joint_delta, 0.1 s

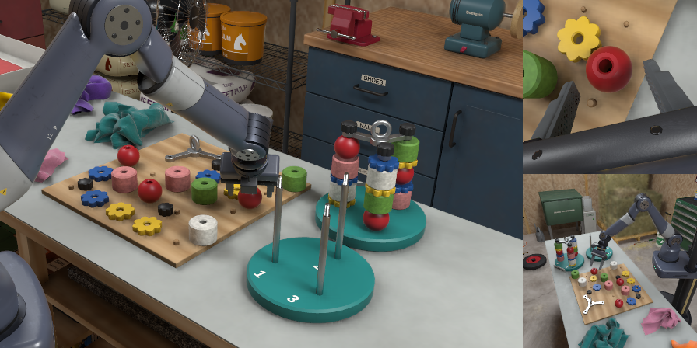R joints -5 49 80 51 39 -92, 622 160 62, 30 52 -80, 87 -50 0, 68. Torso joints 521. Base. Camera 49 -909 719, 43 78 -45, 88 -47 4

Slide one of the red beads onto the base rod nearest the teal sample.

R485534481518481491500 B500500500
